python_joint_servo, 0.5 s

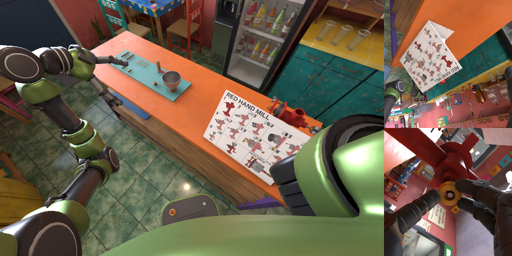R joints 88 25 74 62 -100 -139, 300 -658 168, 77 63 -4, -43 57 70, 17, tips 0 -17 145, 12 16 146, -12 17 146. L joints 11 36 127 52 -104 -157, 539 132 417, 6 -62 -78, 91 -28 29, 126, tips 0 75 145, 12 -74 147, -12 -74 146. Torso joints 653. Base. Camera 98 -18 782, 49 -11 -86, -23 -97 0
right.servo_j([1.542, 0.439, 1.288, 1.082, -1.740, -2.431])
right.gripper.move(0.017)
right.move_thumb(0.000, -0.017, 0.145)
right.move_index(0.012, 0.016, 0.146)
right.move_middle(-0.012, 0.017, 0.146)
left.servo_j([0.188, 0.627, 2.220, 0.914, -1.818, -2.745])
left.gripper.move(0.126)
left.move_thumb(0.000, 0.075, 0.145)
left.move_index(0.012, -0.074, 0.147)
left.move_middle(-0.012, -0.074, 0.146)
torso.move(0.653)
base.move(0.000, 0.000, 0.000)

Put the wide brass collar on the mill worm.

right.servo_j([1.506, 0.397, 1.353, 1.082, -1.721, -2.393])
right.gripper.move(0.002)
right.move_thumb(0.000, -0.005, 0.140)
right.move_index(0.012, 0.005, 0.142)
right.move_middle(-0.012, 0.008, 0.143)
